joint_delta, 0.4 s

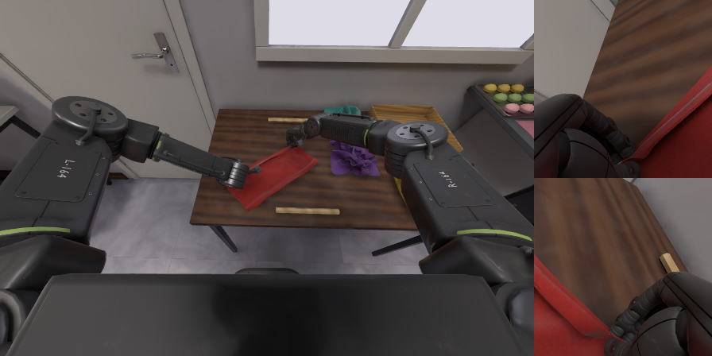R joints 77 20 -112 52 103 -25 -10, 659 -108 773, -1 0 -100, 79 61 -1, 0, tips 14 34 103, 17 46 105, 4 45 104, -10 41 103, -23 43 92. L joints 87 24 -129 107 44 -78 138, 474 136 773, -1 0 -100, -81 -59 1, 0, tips 13 -35 103, 17 -46 105, 3 -47 104, -11 -42 103, -23 -44 92. Torso joints 706. Base. Head 0 58. Camera 123 0 1362, 53 0 -85, 0 -100 0

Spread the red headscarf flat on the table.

R557544458598454511588500t500509497i500492497m499498498r500500500l500500500 L549491489551531481527500t501491496i500507498m500503499r500501500l500501500 T502 B500500500 E500500
